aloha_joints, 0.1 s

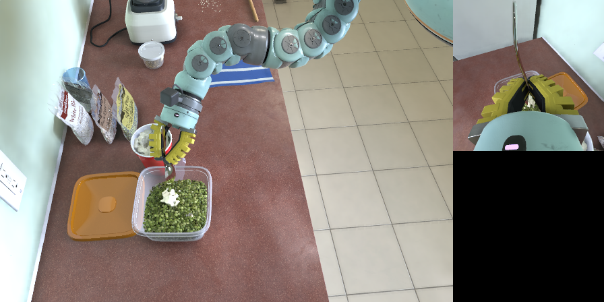R joints -38 5 -28 21 -1 -25 -78, 325 504 213, -24 83 -50, 91 38 18, 0. Torso joints 825. Camera -25 715 802, 37 -42 -83, -76 -65 -2
[-0.655, 0.090, -0.490, 0.370, -0.025, -0.437, -1.357, 0.00, 0.825]

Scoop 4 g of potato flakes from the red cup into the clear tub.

[-0.838, 0.073, -0.491, 0.435, -0.148, -0.430, -1.379, 0.00, 0.825]
